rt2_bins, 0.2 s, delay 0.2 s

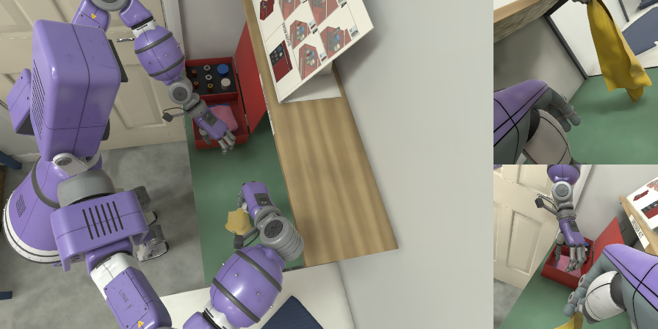R 403 -249 338, -16 15 -97, 34 94 9, 0, tips 10 54 120, 20 40 121, 3 59 130, -13 47 121. L 437 -15 197, 8 -22 -97, -52 82 -23, 52, tips 15 -13 124, 21 -80 125, 4 -80 125, -12 -81 122. Base. Camera 259 -389 1113, 24 28 -93, 89 -43 11

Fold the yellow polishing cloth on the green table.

0 128 128 128 128 128 128 255 128 128 128 128 128 128 128 128 128 128 128 128 128 128 128 128 128 128 115 128 128 128 128 128 128 128 128 128 128 128 128 128 128 128
